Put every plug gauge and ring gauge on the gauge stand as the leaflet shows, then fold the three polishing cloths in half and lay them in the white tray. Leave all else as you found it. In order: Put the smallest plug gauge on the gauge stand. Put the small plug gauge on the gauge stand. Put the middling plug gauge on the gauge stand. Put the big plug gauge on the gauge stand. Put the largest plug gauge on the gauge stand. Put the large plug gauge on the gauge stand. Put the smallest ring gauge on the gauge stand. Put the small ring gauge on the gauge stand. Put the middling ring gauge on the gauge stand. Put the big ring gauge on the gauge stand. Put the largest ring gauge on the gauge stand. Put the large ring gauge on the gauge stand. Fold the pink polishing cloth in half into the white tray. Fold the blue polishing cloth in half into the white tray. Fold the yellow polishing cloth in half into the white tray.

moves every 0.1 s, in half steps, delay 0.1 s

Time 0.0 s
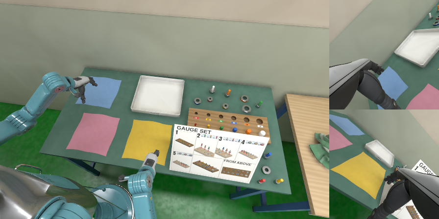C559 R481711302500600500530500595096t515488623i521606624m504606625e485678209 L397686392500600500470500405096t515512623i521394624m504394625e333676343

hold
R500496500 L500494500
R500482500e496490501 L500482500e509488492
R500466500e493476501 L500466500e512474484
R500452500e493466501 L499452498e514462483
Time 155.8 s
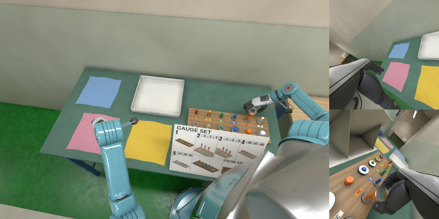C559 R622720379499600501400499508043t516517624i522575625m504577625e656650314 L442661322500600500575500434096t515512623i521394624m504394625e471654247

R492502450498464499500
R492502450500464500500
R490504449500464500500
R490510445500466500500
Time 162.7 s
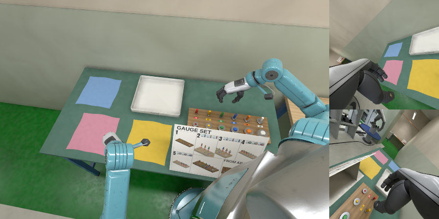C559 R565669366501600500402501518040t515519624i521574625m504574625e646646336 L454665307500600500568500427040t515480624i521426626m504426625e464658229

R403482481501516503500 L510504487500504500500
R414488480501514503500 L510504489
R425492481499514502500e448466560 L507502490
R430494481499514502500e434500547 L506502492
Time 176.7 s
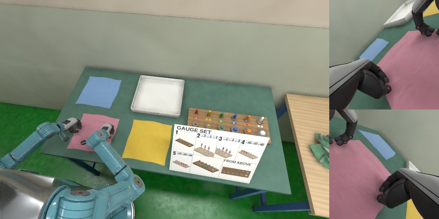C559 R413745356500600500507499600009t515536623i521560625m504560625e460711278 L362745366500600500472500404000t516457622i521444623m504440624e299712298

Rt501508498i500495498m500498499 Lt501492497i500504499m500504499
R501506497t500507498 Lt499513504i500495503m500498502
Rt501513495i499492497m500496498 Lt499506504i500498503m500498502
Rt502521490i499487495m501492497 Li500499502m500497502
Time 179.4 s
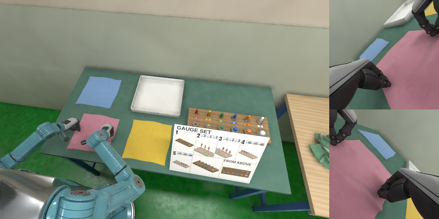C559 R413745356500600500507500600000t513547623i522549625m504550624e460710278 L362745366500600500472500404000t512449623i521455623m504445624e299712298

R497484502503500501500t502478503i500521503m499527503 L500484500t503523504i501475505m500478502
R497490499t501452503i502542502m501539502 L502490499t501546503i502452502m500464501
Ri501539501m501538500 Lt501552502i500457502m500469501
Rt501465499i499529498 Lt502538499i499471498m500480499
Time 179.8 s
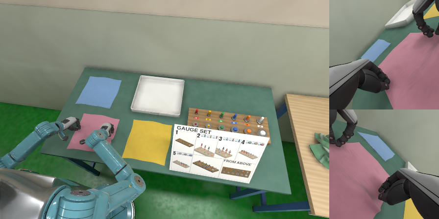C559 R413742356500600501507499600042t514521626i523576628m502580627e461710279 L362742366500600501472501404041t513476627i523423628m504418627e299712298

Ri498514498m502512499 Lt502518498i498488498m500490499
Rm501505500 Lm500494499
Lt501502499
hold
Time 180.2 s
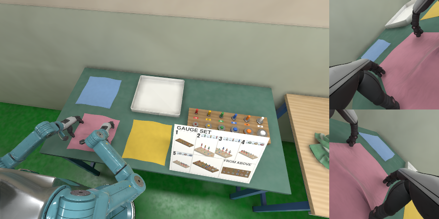C559 R413742356500600501507499600084t515497625i521596626m504597626e461710279 L362742366500600501472501404084t515503625i521404626m504404626e299712298

hold
hold
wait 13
R500504500 L500504500
R500506500 L500508500
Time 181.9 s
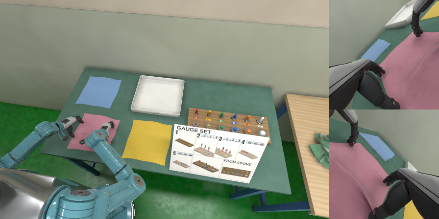C559 R413742356500600501507499600085t515496625i521596626m504597626e461710279 L362742366500600501472501404085t515503624i521403626m504403625e299712298

R500510500 L500510500
R500510500 L500508500
R500508500 L500508500
R500506500 L500508500
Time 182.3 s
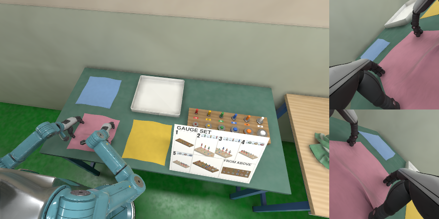C559 R413744356500600501507499600085t515496625i521596626m504597626e460710278 L362744366500600501472501404085t515503624i521403626m504403625e299712298

R500506500 L500506500
R500506500 L500506500
R500506500 L500508500
R500508500t501501500 L500508500500500500500
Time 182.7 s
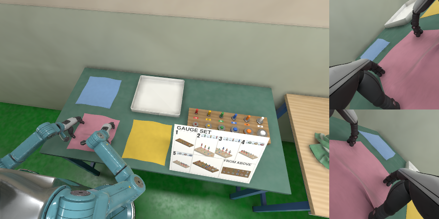C559 R413745356500600501507499600085t514496624i521596626m504597626e460710278 L362745366500600501472501404085t515503624i521403626m504403625e299712298

hold
R500508500 Lm501499500
Rm500501500
hold
Rt501503500i500499500m500499500 Lt500498500i500501499m500501500
Rt501508501i500497500m500498500 Lt500495501i500501500m500502500
Rt501515502i500492501m500495500 Lt500488501i500505501m500505500
Rt501518501i500490501m500493500 Lt501482501i500508501m500507500
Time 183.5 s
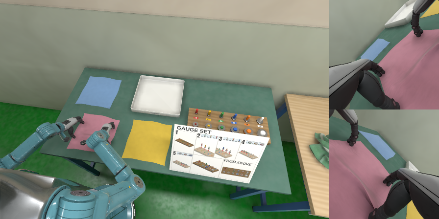C559 R413745356500600501507499600082t514497624i521593626m504596625e460710278 L362745366500600501472501404084t515503624i521405626m504404625e299713297

Rt501519501 L500508500t501481501i500509501
Rt502519500i500493500m500494500 Lt501477500i500511500m500507500
Ri500494500m500495500 Lt501481500m500506500
Rt501511500i500496500 Lt501486500i500506500
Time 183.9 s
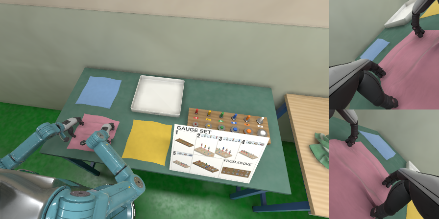C559 R413745356500600501507499600066t514506625i521586626m504589625e460710278 L362745365500600501472501404065t515493625i521414626m504412625e299712298

Rt501508500 Lt501490499
Rt501505500i500500499m500499500 Lt501494500i500500499m500500501
Rt501500500i500503499m500502500 Lt501500500i500497500m500497501
Rt501497500i500505499m500503500 Lt501505500i500495499m500495500
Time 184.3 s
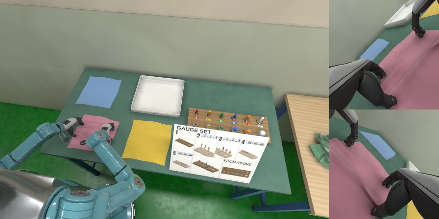C559 R413745356500600501507499600066t514506625i521586626m504588625e460710278 L363745366501600501472501404063t515492625i521414626m504414625e299712298

Lt501506500
Rt501497500m500503501 Lm500494500
Rm500503500 Lt500506499
Lm500497500
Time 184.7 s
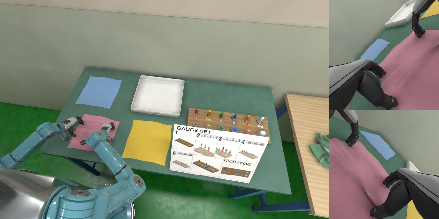C559 R413745356500600501507499600071t515504625i521590625m504590625e460710279 L363745366500600501472501404070t515494624i521410625m504409625e299712298

Ri500499500m500501500 Lt500504499i500501500m500500501
Rt501500500i500498500
Rt501505500i500495500m500497500 Lt501504500
Rt501510500i500493500m500496500
Rt501516500i500490500m500493500 Lt500501500i500502500m500502500
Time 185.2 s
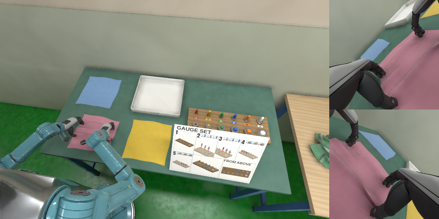C559 R413745356500600501507499600068t515505624i521585625m504590625e460710278 L363745366501600502472502404069t515495624i521411625m504410626e299712298

Rt501519499i500490500m500492500 Lt500495501i500504501
Rt501515500i500495500 Lt500490500i500507500m500504499
Rt501511500m500495500 Lt501488500i500508500m500505499
Rm500496500 Lt501487500i500507500m500505500
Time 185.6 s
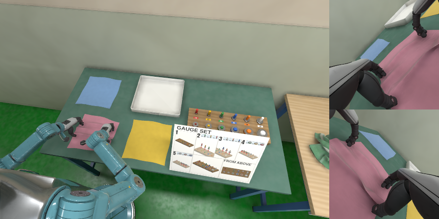C559 R413745356500600500507500600055t514511625i521577625m504583625e460710278 L362745365500600501472501404062t515492624i521417625m504412625e299712297

Rt501505500i500502500m500498500 Lt501486499i500506500m500505500
Rt501501500i500506500m500501500 Lt501489500i500503500
Rt501498500i500508500m500504500 Lt501492500
Rt501498500 Lm500503500
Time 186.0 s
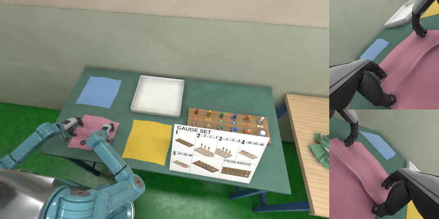C559 R413745356500600500507500600058t514509625i521582625m504583625e460710278 L363745366501600501472501404055t515489624i521421625m504415625e299712298

Rt501498500m500504500 Lt501495500
Rt501500499i501500500m500501500 Li501500500
Ri500499500 Lt501497500i500498500m500501500
Rt501500500m500500501 Lt501500500i500496500m500500501
Rt501501501 Lt500502500i500495500
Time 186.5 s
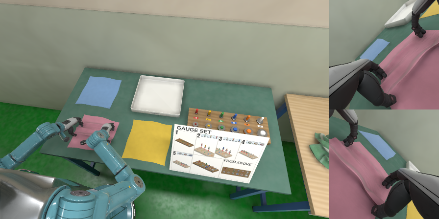C559 R413745356500600501507499600062t515508624i521585625m504585625e460710278 L363745366501600501472501404056t515489624i521420625m504416625e299712298

Rm500500501 Li500495500m500499500
hold
Rt501503500i500499500m500498500 Lt501500500i500501500m499500500
Rt501508500i500495500m500497500 Lm500501500
Rt501517499i500489500m500494499
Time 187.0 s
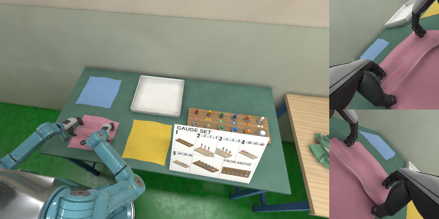C559 R413745356500600501507499600061t515508624i521584625m504585625e460710278 L363745366501600501472501404058t515490624i521416625m504416625e299712298

Rt502524497i500486499m500491499 Lt501499500
Rt502526496i500487498m500490498 Lt501498500i500502500m500502500
Rt502521497m500492499 Lt501492500i500505500m500503500
Rt501511499i500496500m500494500 Lt501484498i500510499m500506499
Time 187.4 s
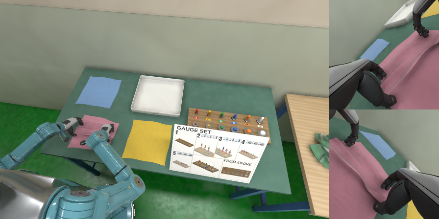C559 R413745356500600500507500600033t515525623i521568624m504576624e460710278 L363745366501600501472501404057t515490624i521418625m504417625e299712298

Rt500502501i500500501 Lt502478497i500512498m500507499
Rt500498501m500496501 Lt501481498i500509499
Rm500496500 Lt501488499i500504500m500504500
Rt499495501i500503501m500499500 Lt500498500i500499500m500502500
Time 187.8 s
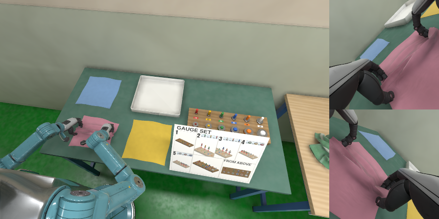C559 R413745356500600501507499600026t516529623i521567625m504573625e460710278 L363745366501600501472501404035t515476623i521430624m504422624e299713297

Rt499489501i500508501m500504500 Lt500505501i500494501m500500501
Rt499486501i500511500m500507500 Lt500509501i500491501m500498501
Rt499484501i500511500m500507500 Lt500510501i500492501
Rt499484501i500509500m500506500 Lt500512502i500493501m500497501
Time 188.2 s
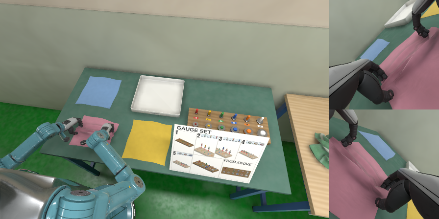C559 R413745357500600502507498600036t516524623i521575625m504577625e460710278 L363745366501600501472501404039t515477623i521424625m504423625e299713297

Rt499485501i500504500 Lt500513502m500496501
Rt499485501i500501500m500503501 Lt500513501i501496500
Rt499486501i500499500m500500501 Lt499514500i500499499
Rt499486501 Lt499514500i500501500
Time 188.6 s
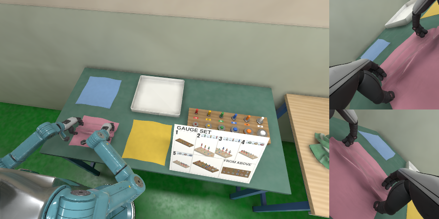C559 R413745357500600501507499600049t515517624i521581625m504581625e460710278 L363745367501600502472502404047t516481624i521419626m504420626e299712298

Rt500494501i500497500m500497500 Li500503500m499500500
Rt500503500m500499499 Lt500504501i500501500
Rt501512499i500494500m500497499 Lt500494500i500504500m500502500
R500510496500500500500t501519497i500490499m500495499 Lt501487498i500506499m500505499
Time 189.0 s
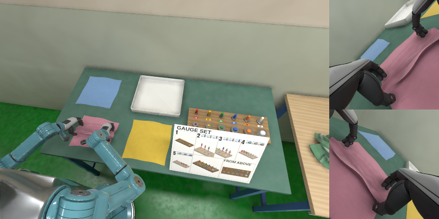C559 R413745357500600501507499600048t515515624i521578625m504580625e460710278 L363745366501600501472502404050t515485624i521421625m504420625e299712298

Lt501484498i500508499m501506499
R502508503t501513498i500496499m500496500 Lt501488498
Rt501507499m500497500 Lt501493500i500502500m500504500
Rt501502500 Lt501496500
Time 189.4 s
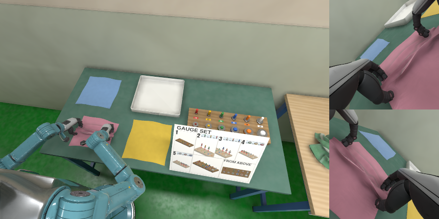C559 R413745356500600501507499600030t515527623i521570624m504575624e460710278 L362745366500600501472501404037t515478623i521428624m504424625e299713297

Rt500500501i500502501 Lt501497500i500498500
Rt500499501 Lt501498500i500498501m500502500
Ri500502501
Rt500496501i500503501m500502501 Lt500501500i500498500m500500501
Rt500491501i500506501m500505501 Lt500505500i500495500m500497500
Rt500488501i500507500m500506501 Lt500508500i500493500m500495500
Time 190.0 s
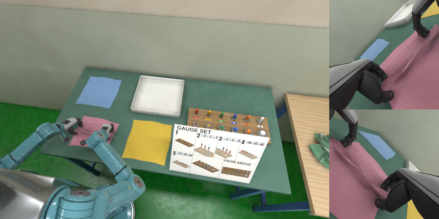C559 R413745356500600501507499600033t515525624i521573626m504574625e460710278 L363745366501600501472501404038t515479624i521426625m504425625e299712298

Rt500487500i500506499m500506500 Lt500508500m500494500
Rt500486500i500505499m500505500 Lt500509501m500494500
Rt500486500i500502500 Lt500510501i500497500
Rt500486500m500503500 Lt500511501
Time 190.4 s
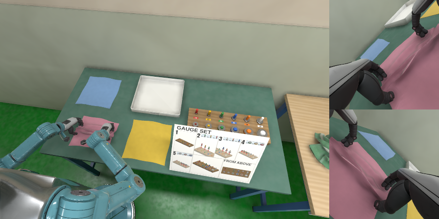C559 R413745357500600501507499600046t515519623i521580625m504580625e460710278 L363745366501600501472502404045t515481623i521421625m504420625e299712298

Rt499487501 Lt500512501m500498501
Lt501513501i500500501m500500501
Rt499487501i500502500m500504501 Lt501515500i500499500m500499500
Rm500501500 Lt501515500
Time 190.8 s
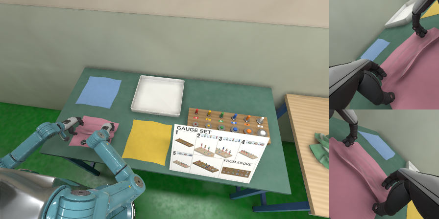C559 R413745357500600501507499600053t515513624i521581625m504582625e460710278 L363745367501600501472502404050t515484624i521419626m504418625e299712298

Rt500488500 Lt500515500
Rm500499500
Rt500488499i500502500m500501500 Lt500514500i500498500m500498500
Lt500513499
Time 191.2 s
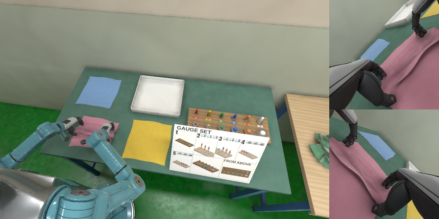C559 R413745357500600501508499600057t515510625i521582625m504583625e460710279 L363745367501600501472501404057t515490624i521418625m504417625e299712298

Rt500487499i500503500m500503500 Lt501514499i500497500m500497500
Rm500503500 Lt501514499i500497500
Rt500488499i500504500m500505500 Lt501514499i500496500m500495500
Rm500506500
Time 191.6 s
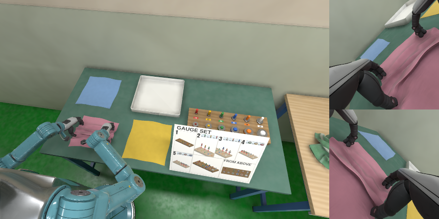C559 R413745357500600501507499600066t515504624i521585625m504585625e460710278 L363745366501600501472501404067t515497624i521415625m504415625e299712298

Rt500489499i500504500m500508500 Lt500511498i500496500m500493500
Rt500492499
Rt500493499i500504500m500509500 Lt500507499i500495500m500491501
Rt500497499m500509501 Lt500503500i500495500
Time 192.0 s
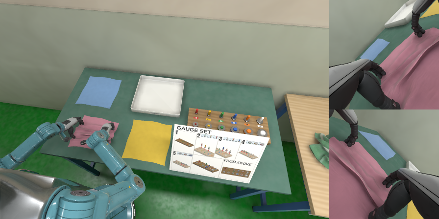C559 R413745356500600501507499600079t515495624i521590625m504589625e460710278 L362745366501600501472501404080t516506623i521411625m504411624e299713297

Rt501496499i500504500m500511500 Lt500502500i500493500m500489501
Rt501498500 Lt500501500i500497500m500489501
Rt501498500i500504500m500512500 Li500497500m500487500
Rt500499500 Lt500501500i500499500m500488500
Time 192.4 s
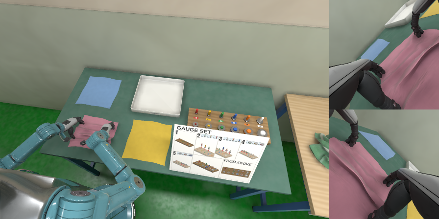C559 R413745356500600502507498600087t515493623i521594625m504597625e460710278 L362745366501600502472502404086t515507624i521405625m504407625e299713297

Rt500498500i500504500m500509500 Lt500502500i500497500m500486500
Rm500507500 Lt500501500m500489499
Rt500497500i500503500m500507500 Lt500503500i500497500m500490499
Lt499503500
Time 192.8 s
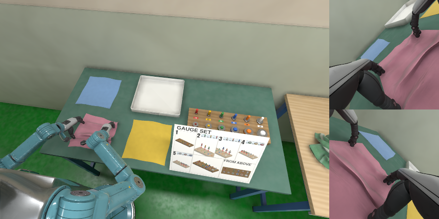C559 R413745356500600502507498600093t515493624i521599625m504603625e460710278 L362745366501600502472502404094t516507624i521401625m504395625e299713297

Rt500495499i500503500m500506500 Lt499504499i500497500m500496499
Rt500496499m500504500 Lm500504500
Rt500495498i500503499m500504499 Lt499506498i500496500m500505501
Lt499507498i500497499
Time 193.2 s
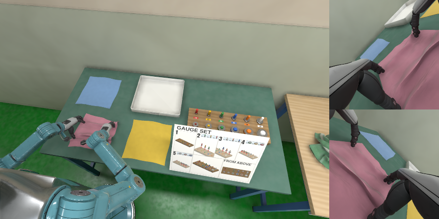C559 R413745356500600502507498600096t515491624i521602625m504606625e460710278 L363745366501600501472501404096t515508624i521398625m504392624e299712298

Li499497499
Ri500501500m500502500 Lt500505498i500499500m500502501
Rt501499500 Lm500503500
Rt501500500m500501500 Lt500503499m500503501
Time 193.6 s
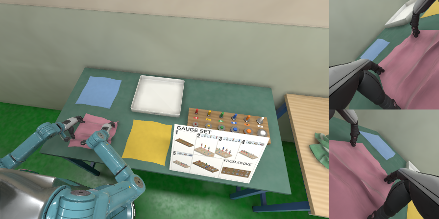C559 R413745356500600502507498600096t515489623i521604625m504607625e460710278 L363745366501600501472502404096t515512623i521396625m504394625e299713297

Rt501502500 Lt500501499
Rt501503501m500500501 Lm500503501
Rt501504501m500499501 Lt500499500
Rt501506502 Lt501498500
